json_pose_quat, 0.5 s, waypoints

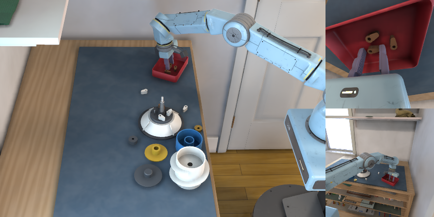R 616 -388 32, -16 8 -98, 43 90 0, 33. Base. Camera 732 1052 1158, -5 -72 -69, -100 4 4
{"arm": {"position": [0.616, -0.388, 0.032], "rotation": [0.087, -0.220, -0.971, -0.020], "gripper": 0.033}, "base": [0.000, 0.000, 0.000]}

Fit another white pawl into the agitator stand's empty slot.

{"arm": {"position": [0.615, -0.372, 0.063], "rotation": [0.087, -0.224, -0.971, -0.020]}}
